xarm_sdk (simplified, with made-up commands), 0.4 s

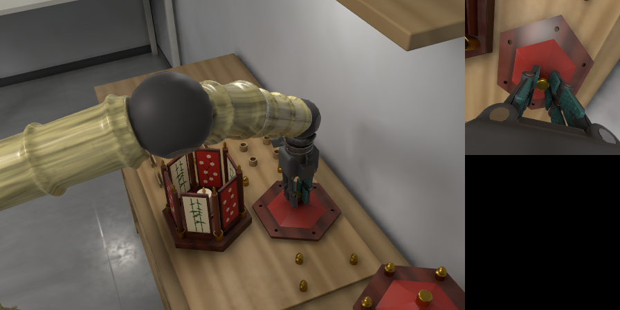R 886 -307 75, 0 0 -100, 97 -23 0, 21. Base. Camera 274 -974 974, 41 64 -65, 81 -58 -5
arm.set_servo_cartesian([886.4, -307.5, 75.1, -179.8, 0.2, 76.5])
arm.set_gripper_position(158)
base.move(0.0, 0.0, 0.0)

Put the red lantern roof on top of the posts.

arm.set_servo_cartesian([886.8, -306.7, 143.4, -179.9, 0.2, 76.5])
arm.set_gripper_position(0)
